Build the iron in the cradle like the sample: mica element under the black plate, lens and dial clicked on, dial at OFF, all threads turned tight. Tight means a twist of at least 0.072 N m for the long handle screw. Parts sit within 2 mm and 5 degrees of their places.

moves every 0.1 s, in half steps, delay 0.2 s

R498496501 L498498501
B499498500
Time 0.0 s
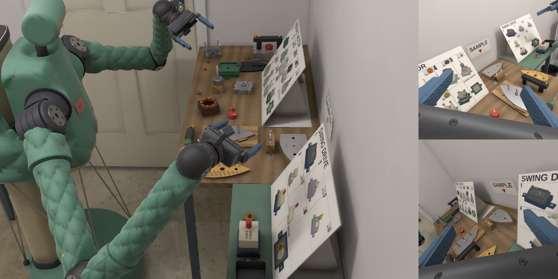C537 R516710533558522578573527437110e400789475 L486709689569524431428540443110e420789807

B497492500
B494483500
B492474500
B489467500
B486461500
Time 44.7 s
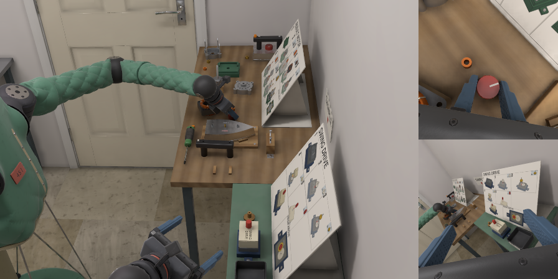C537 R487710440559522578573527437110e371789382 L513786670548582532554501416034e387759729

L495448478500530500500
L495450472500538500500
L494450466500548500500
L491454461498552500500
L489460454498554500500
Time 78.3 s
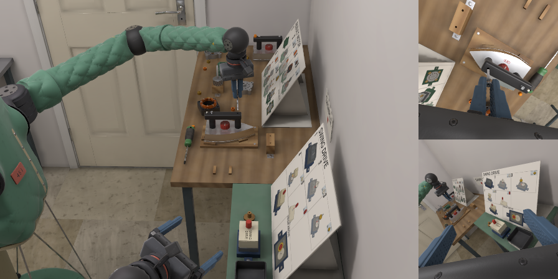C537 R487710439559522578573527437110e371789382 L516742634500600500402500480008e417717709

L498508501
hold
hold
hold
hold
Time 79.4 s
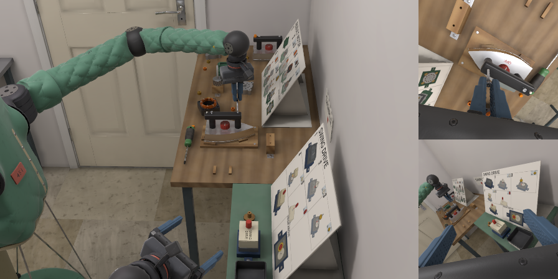C537 R487710440559522578573527437110e371789382 L516746635500600499402499480008e417718709

L498508501
L498508501
L498508501
L498508501
L497510503
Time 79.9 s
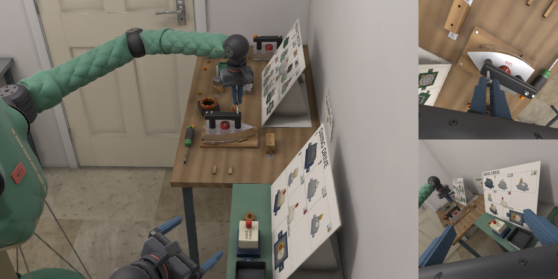C537 R487710440559522578573527437110e371789382 L516749635500600499402499480008e417720710

L497508503
L498508501
L500510500
L500510502
L498510501
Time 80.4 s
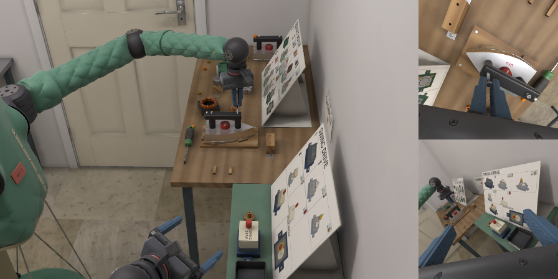C537 R487709440559522578573527437110e371789382 L516752635500600499402499480008e417721710

L498508501
L498508501
L498508501
L498508501
L498508501
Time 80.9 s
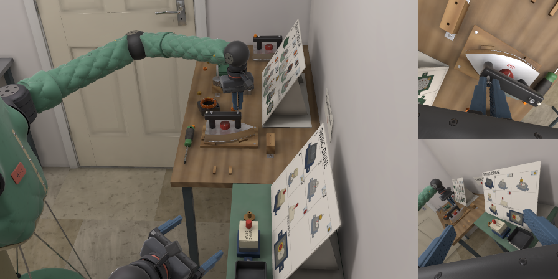C537 R487709440559522578573527437110e371789382 L516755635500600499402499480008e417722710

L498508501
L498508501
L498510501
L498510501
L498510501
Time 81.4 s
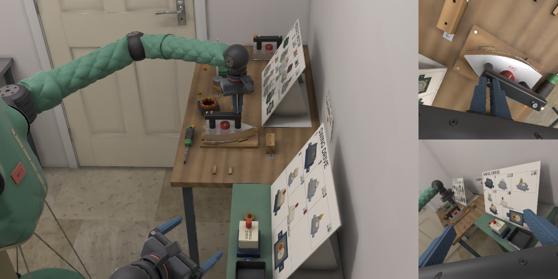C537 R487710440559522578573527437110e371789382 L516758635500600499402499480008e416724711

L497506503
L498502501
hold
hold
L498498501500500500500
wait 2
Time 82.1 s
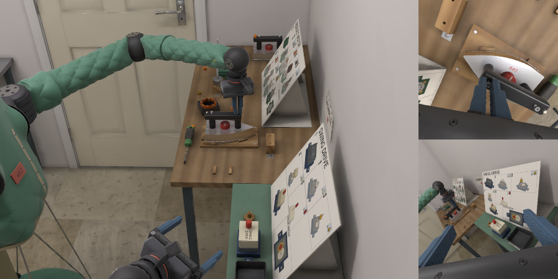C537 R487710440559522578573527437110e371789382 L516760635500600500402500480008e416725711

hold
L498498501500500500515
hold
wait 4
L497482503
L490464506498500501500
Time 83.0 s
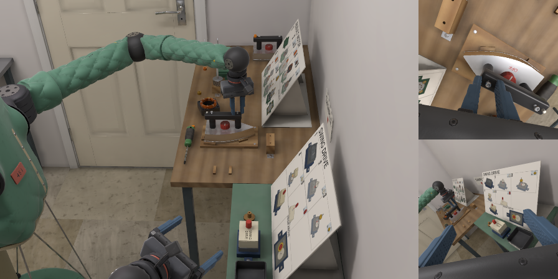C537 R487710440559522578573527437110e371789382 L516760635500600500402500480023e416725711

L468454513491504502503
L443456523485506501513
L417468535475508500500
L402486540467512502512
L390494543458514502500
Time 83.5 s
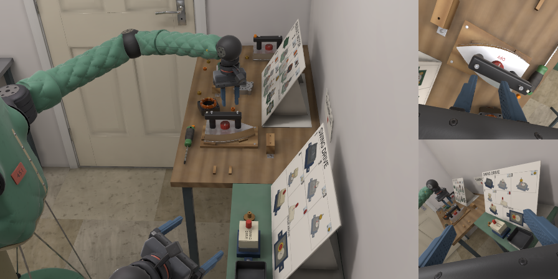C537 R487710440559522578573527437110e371789382 L507751638499600492402498483036e411723716

L387498542454516501500e382532578
L389510541451518498500
L396526538450516496500
L428558525455514497500
L460584511462512497500
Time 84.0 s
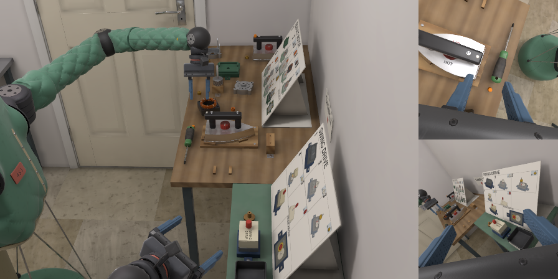C537 R487709440559522578573527437110e371789382 L478752648496589454400495499048e380731737

L483592496469510499500
L492578490478506499500
L496556484486502499500e498516500
L495536486492502498500
L496516491
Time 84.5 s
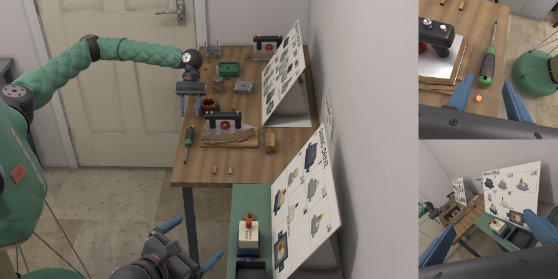C537 R487710440559522578573527437110e371789382 L471773649493573431400499509048e362740744

hold
hold
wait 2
L498496500
L499496498
hold
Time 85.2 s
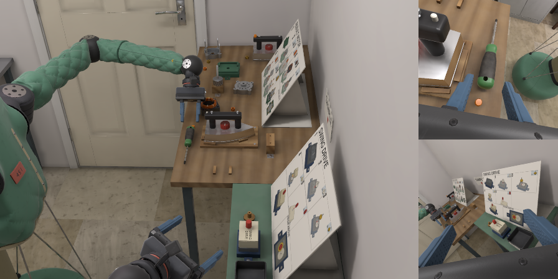C537 R487709440559522578573527437110e371789382 L470776647493571430400500509048e362741744

hold
hold
L499508489
L497520479498498500500
L497530472
L495530472
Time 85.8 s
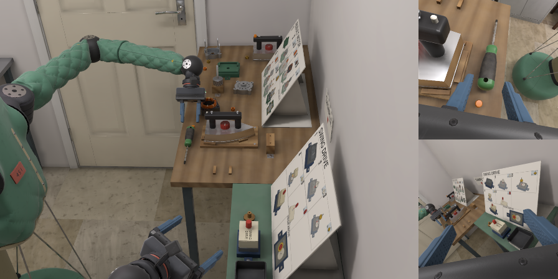C537 R487709440559522578573527437110e371789382 L471777646493571430400500509048e362741744

L496526474
L497518481
L496514484
L497508489
L498504493
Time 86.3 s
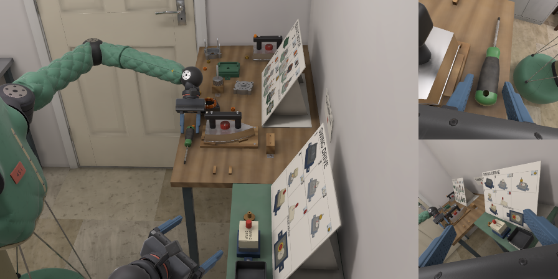C537 R487709440559522578573527437110e371789382 L470785639494571429400500509048e364744742

hold
hold
hold
L498498500500500500460
L498498500500500500460
L498498501500500498460
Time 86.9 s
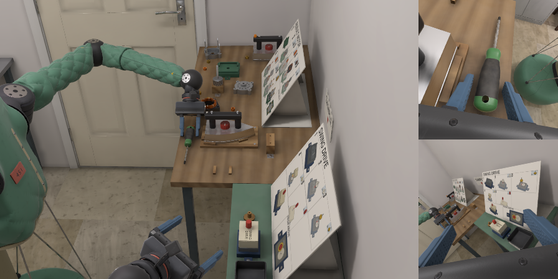C537 R487709440559522578573527437110e371789382 L470786637494571429400500509048e365745742

L498498501500500498467
L498498501500500500500
hold
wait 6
L500486502
L500470502
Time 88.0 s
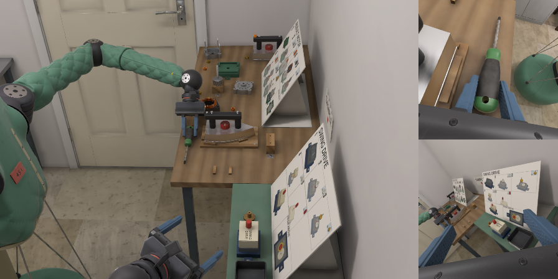C537 R487709440559522578573527437110e371789382 L470786637494571429400500508033e365745742

L500448500503500497500
L500430500506502491500
L503420503515504483500e515472498
L505418503522506477500
L510416502530508470500
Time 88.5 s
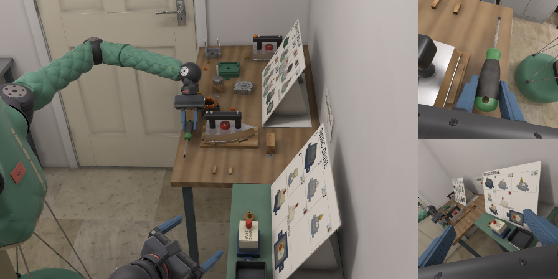C537 R487709440559522578573527437110e371789382 L470777638496573431400503509033e365743742

L512416503537510468500
L511418505541512467500
L511422507541514467500
L511424507543516469500
L510424509546516472500
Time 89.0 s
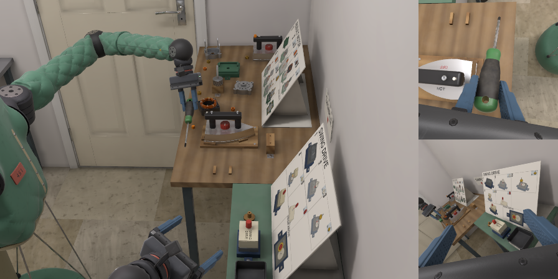C537 R487709440559522578573527437110e371789382 L473755639513589456406525522033e370734741

L510426509547516475500e552456474
L511424507549516475500
L511422507548516479500
L513420507550514481500
L515418506551514484500
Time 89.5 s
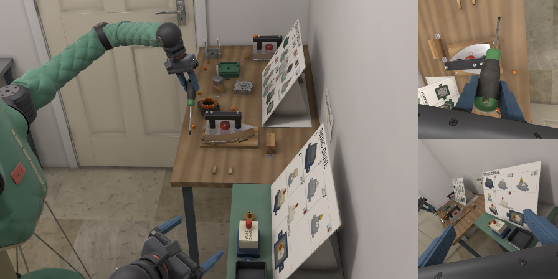C537 R487709440559522578573527437110e371789382 L477735641533594493419533548032e381723736

L518418502553514486500e558446459
L528430497548512491500e550428457
L540448489541508494500e542418457
L545472486532506494500e535430459
L543492486526506496500e532446461
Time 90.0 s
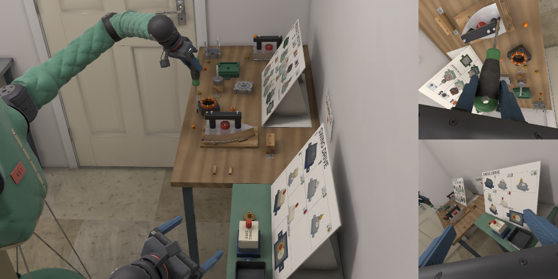C537 R487709440559522578573527437110e371789382 L482714641547583530430514570033e394708727

L531504491517504498500e524464471
L520506495508502500500e517476480
L511506499e514490485
L504506501502500499500
L500506500
